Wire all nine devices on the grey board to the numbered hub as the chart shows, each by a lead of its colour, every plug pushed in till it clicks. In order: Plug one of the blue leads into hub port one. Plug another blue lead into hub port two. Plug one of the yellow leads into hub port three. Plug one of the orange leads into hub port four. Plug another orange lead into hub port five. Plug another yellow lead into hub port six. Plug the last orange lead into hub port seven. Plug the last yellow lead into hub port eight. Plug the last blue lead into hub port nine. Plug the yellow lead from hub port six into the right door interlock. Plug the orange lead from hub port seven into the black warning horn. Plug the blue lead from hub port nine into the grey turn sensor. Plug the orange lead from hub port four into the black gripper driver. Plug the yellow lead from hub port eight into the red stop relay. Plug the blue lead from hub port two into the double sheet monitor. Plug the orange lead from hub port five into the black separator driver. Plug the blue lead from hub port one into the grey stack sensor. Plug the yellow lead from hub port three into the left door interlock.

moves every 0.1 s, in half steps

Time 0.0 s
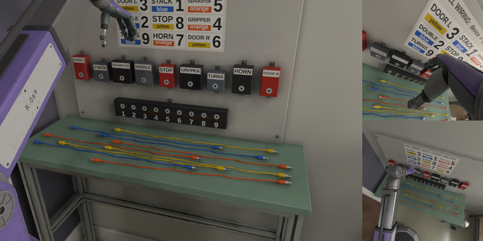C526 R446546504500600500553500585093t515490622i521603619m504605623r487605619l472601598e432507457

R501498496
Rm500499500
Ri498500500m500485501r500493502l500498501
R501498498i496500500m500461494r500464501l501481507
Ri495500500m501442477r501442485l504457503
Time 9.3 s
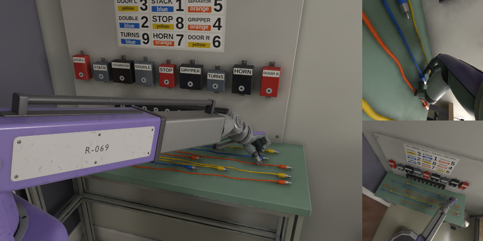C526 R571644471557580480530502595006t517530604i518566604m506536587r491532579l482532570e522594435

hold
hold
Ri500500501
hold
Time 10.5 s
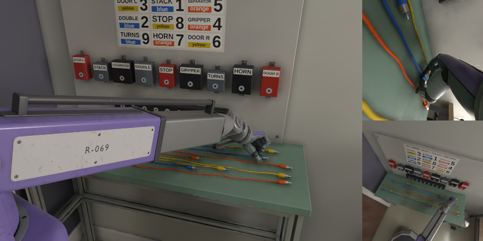C526 R571644471557580480530502595000t517535604i518562604m506536587r491532579l482532570e522594435

Rt501501499i501497499m500500499r500499498
Rt501506497i501493497m500498496r500499496l501499497
Rt501510495i502490495l501499496
Rt501510495i502490495m500498496r500499496l502499496
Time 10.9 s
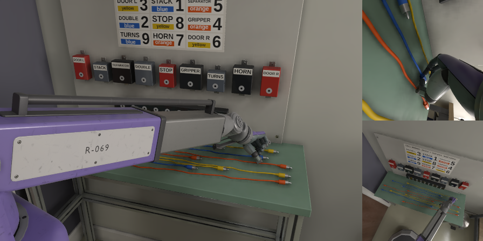C526 R571644471557580480530502595000t518536603i519560603m506535584r491531576l482531567e522594435

Rm500498496r500499496l502499496
Rt501510495m500498496r500499496l501499496
Rm500499496r500499496l501499496
Ri502490496m500499496r500499496l501499496
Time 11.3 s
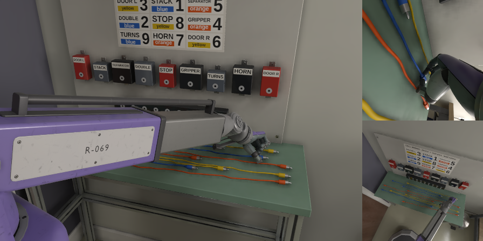C526 R571644471557580480530502595000t517537604i519560603m506533579r492530572l483530562e522594435

Ri502490495m500499496r500499496l501500497
R499500497m500499496r500499496
R489486500m501499496r500499496l500501498
R475470506
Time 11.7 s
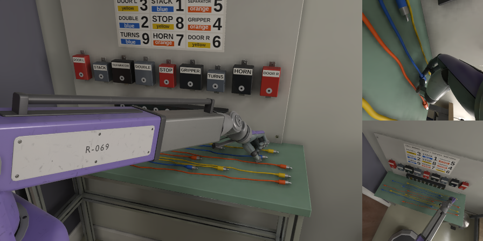C526 R569643471557580480530503595000t517536604i519559603m507532574r492528568l484530558e521593435

R443472516t501508495i501492496m500500497r500500496l500501498
R412486526t501505497i500495498m500500497
R395496533t501504498i500496499r500500497
R393494532500496500500t501505497i501496498m500501498r500500497
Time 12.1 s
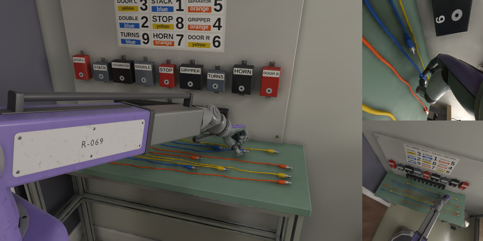C526 R552640477557579480530503595000t518536604i519560604m507532571r492528565l483531556e507590439

R396474529499484502500t500506497i501494497
R403452523499472502500t501507496i502493496r500501498
R414428516501466503500t501508495i502492495
R424414511503464503500t501509495i502491495
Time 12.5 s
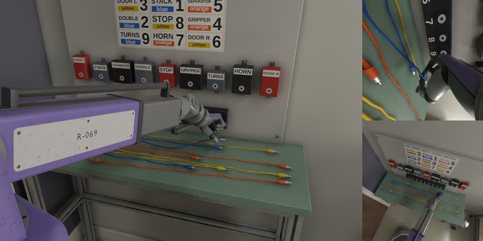C526 R532629482560580491511503599000t518536604i520559604m507533570r492529564l483531556e492582438

R430404511503464503500t501510494i501490494
R433404510501464503500
R428406510501464503500
R426412512501466503500i502491495
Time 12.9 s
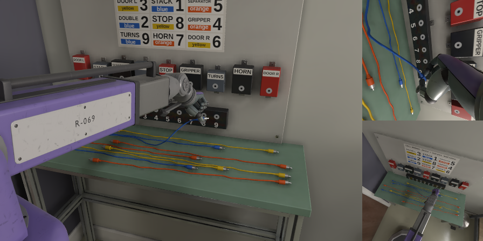C526 R517611486559581507486502599000t517536604i519559603m507533570r492529564l483531556e485566433

R419420513501466504500
R412428515502464505500
R405440517503464503500
R399452521503464503500
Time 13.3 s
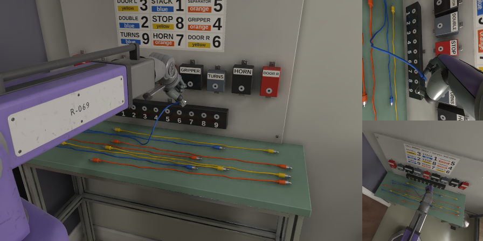C526 R498597490554581521462501593000t517536604i519559604m507533570r492529564l483531556e476554431

R394466524501466503500
R394476524501466503500
R389486526503464503500
R391494527502464505500
